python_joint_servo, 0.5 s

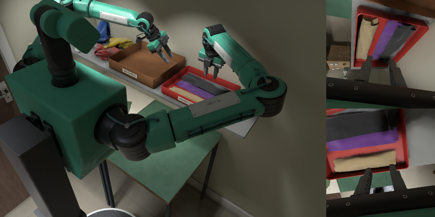R joints 108 41 -97 97 -84 87 -125, 638 -205 1346, 18 1 -98, 0 -100 -1, 37. L joints 113 33 -107 102 -76 49 -19, 630 27 1350, 29 -48 -83, 96 15 25, 34. Torso joints 873. Base. Camera -263 -590 1960, 61 44 -66, 60 -80 3
right.servo_j([1.890, 0.723, -1.699, 1.698, -1.472, 1.512, -2.176])
right.gripper.move(0.037)
left.servo_j([1.980, 0.575, -1.865, 1.779, -1.331, 0.852, -0.325])
left.gripper.move(0.034)
torso.move(0.873)
base.move(0.000, 0.000, 0.000)

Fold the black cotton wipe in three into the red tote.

right.servo_j([1.987, 0.765, -1.666, 1.923, -1.430, 1.555, -1.992])
right.gripper.move(0.054)
left.servo_j([2.101, 0.711, -1.866, 2.005, -1.338, 0.885, -0.213])
left.gripper.move(0.052)
